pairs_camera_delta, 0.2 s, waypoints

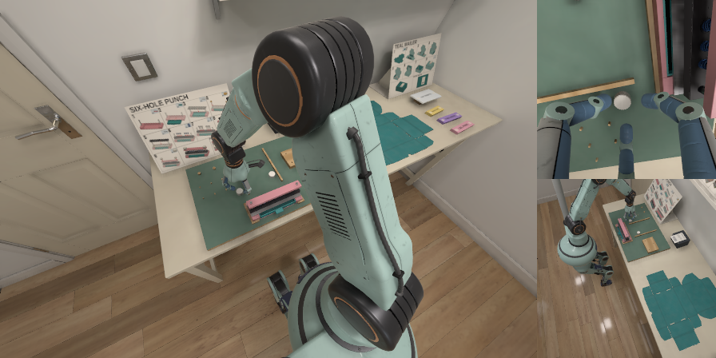R -112 28 719, 1 57 82, -29 79 -54, 44, tips 0 -30 146, 26 15 147, -26 15 147. Base. Head -26 56. Camera 1469, 0 -56 -83

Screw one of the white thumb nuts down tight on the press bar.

position x=-11 y=+10 z=+19 rotation rx=+0.5 ry=-6.3 rz=-8.4 grip=+1 thumb thumb_x=+0 thumb_y=+0 thumb_z=+0 index index_x=+0 index_y=+0 index_z=+0 middle middle_x=+0 middle_y=+0 middle_z=+0 | base forward=+0 left=+0 turn_left=+0.0
